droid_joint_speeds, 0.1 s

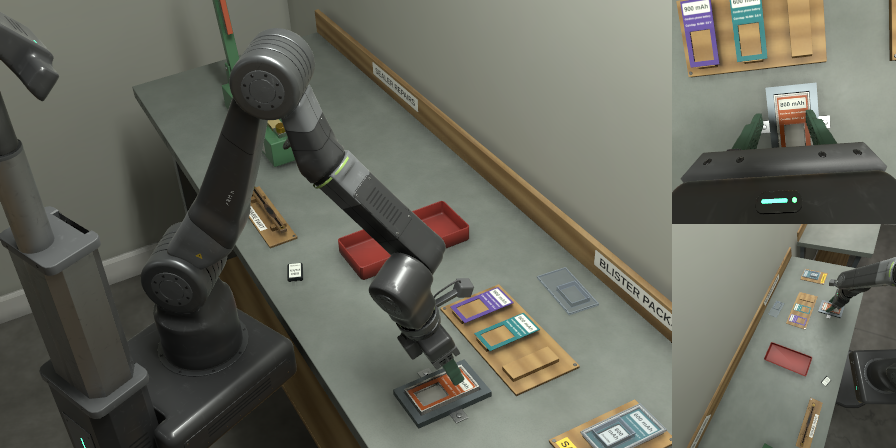R joints 62 36 103 29 29 -63, 264 -396 56, 33 -12 -94, -39 -92 -2, 61. Torso joints 492. Camera -611 -1081 1202, 55 58 -60, 67 -74 -9

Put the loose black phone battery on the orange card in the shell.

[-0.37, -0.38, 0.33, -0.29, 0.23, 0.85, 0.44, 0.000]
